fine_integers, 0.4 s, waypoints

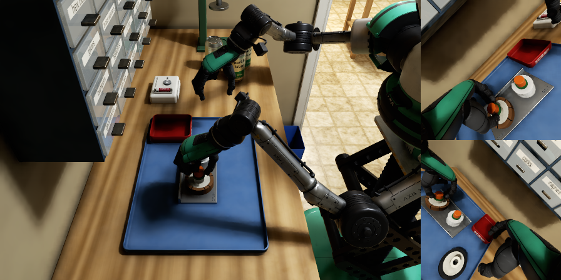R 579 -87 137, 1 0 -100, 98 22 1, 65, tips 15 7 125, 24 87 126, 6 87 125, -10 40 66, -22 39 59. L 623 144 69, 0 0 -100, -98 21 0, 28, tips 15 -26 124, 23 -68 125, 6 -70 125, -10 -40 66, -21 -39 59. Base. Camera 588 699 681, 1 -73 -68, -100 0 -1
57910,-8734,13709,19616,24413,121,6467,1516,707,12453,2381,8682,12558,632,8666,12531,-990,4023,6565,-2154,3875,5927,62292,14374,6886,-19760,24406,-45,2844,1528,-2591,12361,2348,-6848,12492,599,-7022,12509,-999,-4009,6569,-2124,-3926,5914,0,0,0

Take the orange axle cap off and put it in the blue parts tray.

57893,-8721,13731,19616,24413,122,6517,1533,718,12451,2378,8702,12557,607,8651,12529,-992,4028,6545,-2133,3876,5923,62295,14374,6891,-19763,24398,-47,2258,1518,-2815,12414,2337,-6520,12523,601,-6453,12507,-950,-4024,6633,-2126,-3922,5879,-8,-17,-2
